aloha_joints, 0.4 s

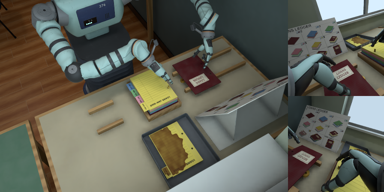R joints 80 14 -63 91 56 -87 126, 514 173 895, 1 50 -87, 100 -2 0, 51, tips 12 -4 104, 12 82 105, 5 37 62. L joints 17 76 -4 105 104 -58 43, 512 360 893, 1 -50 -86, -100 -1 0, 51, tips 13 4 105, 12 -82 105, 5 -37 63. Torso joints 188. Base. Camera 1136 -219 1809, -52 22 -83, 46 89 -5
[0.289, 1.332, -0.062, 1.831, 1.819, -1.012, 0.749, 0.63, 0.013, 0.004, 0.105, 0.012, -0.082, 0.105, 0.005, -0.037, 0.063, 1.404, 0.249, -1.098, 1.590, 0.978, -1.517, 2.204, 0.63, 0.012, -0.004, 0.104, 0.012, 0.082, 0.105, 0.005, 0.037, 0.062, 0.188, 0.000, 0.000, 0.000]

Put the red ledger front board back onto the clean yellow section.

[0.230, 1.267, 0.015, 1.594, 1.986, -1.073, 0.427, 0.63, 0.013, 0.004, 0.105, 0.013, -0.082, 0.105, 0.005, -0.037, 0.062, 1.465, 0.015, -1.170, 1.259, 0.864, -1.355, 2.181, 0.63, 0.012, -0.004, 0.104, 0.012, 0.082, 0.105, 0.005, 0.037, 0.062, 0.187, 0.000, 0.000, 0.000]
